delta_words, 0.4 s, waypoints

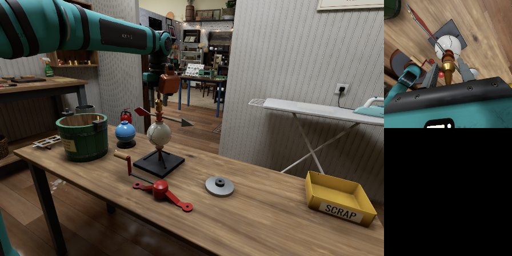R -125 187 735, 0 100 0, 81 0 59, 46. Camera 471, 2 36 93, 100 -5 0

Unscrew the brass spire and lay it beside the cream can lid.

R right 0 cw 40
